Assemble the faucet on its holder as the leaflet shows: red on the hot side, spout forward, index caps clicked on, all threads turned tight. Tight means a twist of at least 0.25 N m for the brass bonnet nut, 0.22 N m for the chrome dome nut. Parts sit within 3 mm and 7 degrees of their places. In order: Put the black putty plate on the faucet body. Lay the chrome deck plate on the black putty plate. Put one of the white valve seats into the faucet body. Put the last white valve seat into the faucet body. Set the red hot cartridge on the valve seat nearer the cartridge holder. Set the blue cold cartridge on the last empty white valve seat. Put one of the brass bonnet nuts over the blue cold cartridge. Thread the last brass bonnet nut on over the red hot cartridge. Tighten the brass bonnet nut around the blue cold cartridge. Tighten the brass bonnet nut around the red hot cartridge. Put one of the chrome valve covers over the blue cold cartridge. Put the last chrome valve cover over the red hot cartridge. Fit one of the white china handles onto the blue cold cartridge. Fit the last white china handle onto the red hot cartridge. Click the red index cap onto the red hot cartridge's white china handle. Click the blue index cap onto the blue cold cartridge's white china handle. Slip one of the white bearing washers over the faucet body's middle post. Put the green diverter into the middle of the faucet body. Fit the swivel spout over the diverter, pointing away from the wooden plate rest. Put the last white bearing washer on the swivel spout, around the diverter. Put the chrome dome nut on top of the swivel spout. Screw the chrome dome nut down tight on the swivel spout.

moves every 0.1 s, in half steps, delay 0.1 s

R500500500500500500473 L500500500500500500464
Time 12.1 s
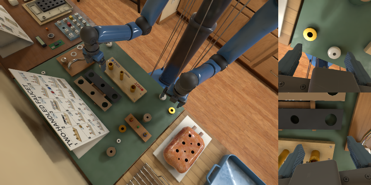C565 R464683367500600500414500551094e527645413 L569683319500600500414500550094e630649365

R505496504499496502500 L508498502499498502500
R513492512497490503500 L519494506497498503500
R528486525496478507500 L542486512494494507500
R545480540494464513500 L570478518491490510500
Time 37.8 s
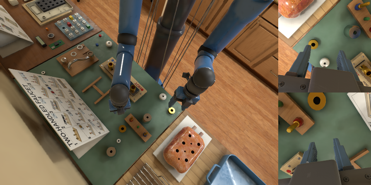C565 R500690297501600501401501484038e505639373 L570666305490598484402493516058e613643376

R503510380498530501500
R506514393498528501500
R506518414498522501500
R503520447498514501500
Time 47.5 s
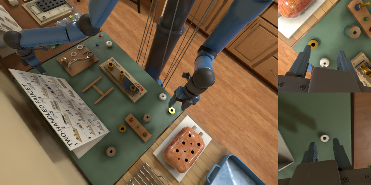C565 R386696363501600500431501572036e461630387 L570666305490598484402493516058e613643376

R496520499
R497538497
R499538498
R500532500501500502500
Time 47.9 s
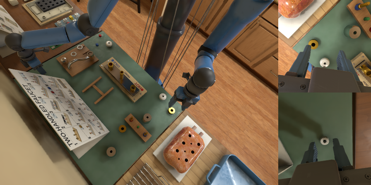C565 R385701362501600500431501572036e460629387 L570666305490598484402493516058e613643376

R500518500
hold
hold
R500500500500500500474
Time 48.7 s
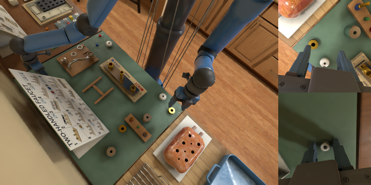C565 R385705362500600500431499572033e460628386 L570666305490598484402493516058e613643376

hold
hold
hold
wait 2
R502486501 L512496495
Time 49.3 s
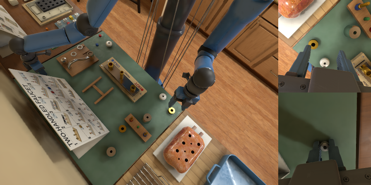C565 R385705362500600500431499572019e460628386 L570666305490598484402493516058e613643376

R506470500 L531494488498498499500
R525462499498498499500 L556488479494494498500
R547458495498496501500 L577482470491494495500
R571450491499494504500 L587480465491494495500
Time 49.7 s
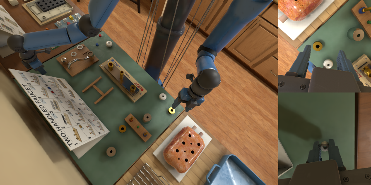C565 R389698362499600500430500571019e467633388 L579664301491598481401494513058e613643378

R591444489499492502500 L585482466493492496500
R602442486499490502500 L563488475493494496500
R602442486498490501500 L540492484
R597444488498492501500 L519494493498498499500
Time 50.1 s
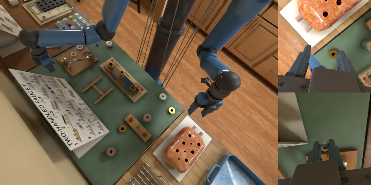C565 R409686359496600499426498567019e485640392 L594661295495597476401497510058e612643378

R584452491499494502500
R560466492500494500500
R539478495498496499500
R518490497
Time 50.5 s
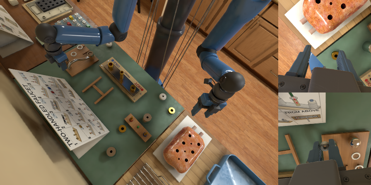C565 R424676357494600497423497563019e495642396 L596660295495597475400497509058e612643377

hold
hold
R500500500 L500500500
hold
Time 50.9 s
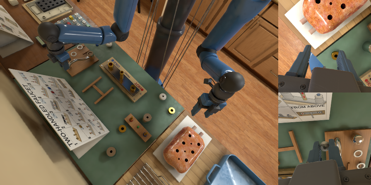C565 R426676357495600497422498563019e495642396 L596660295495597475400497509058e612643377

hold
L501500498
R502500501 L499500498
hold
hold
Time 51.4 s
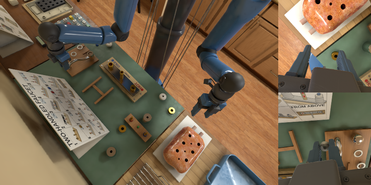C565 R426676357495600497422498563019e496643396 L596661294495597475400497509058e612643377

hold
B499502498
B497508494
B495516488
B492525482
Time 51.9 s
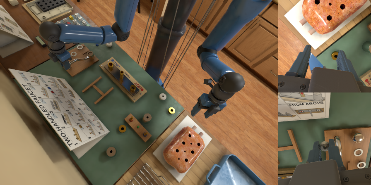C565 R428677360495600497424498565019e499643397 L596660294495597475401497511058e615643376

L508500500500500500500 B489533477
B487539472
B486543468
B486545467
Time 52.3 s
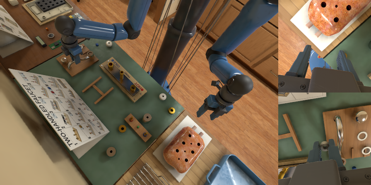C565 R443676372494600497429498571019e516643403 L605660292493597476402497519058e629643373

B486546466
B486545466
B486543468
B487538472
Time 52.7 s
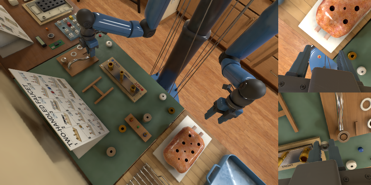C565 R461676385494600498437498578019e537643408 L614660289490597477404497529058e646643366

B489532476
B492526481
B494518487
B497509493
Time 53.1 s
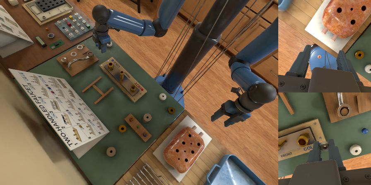C565 R473675391494600498442498581019e549643410 L620660286489597477406497535058e656643362

hold
hold
hold
hold
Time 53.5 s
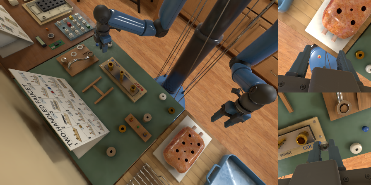C565 R472676392494600498442498581019e550643410 L619660286489597478406497535058e657643361

hold
hold
hold
hold
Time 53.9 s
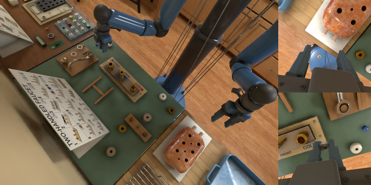C565 R473676391494600498442498581019e550643410 L620660286489597478406497535058e657643361

hold
R501502498
R509504490501500498500
R519508476
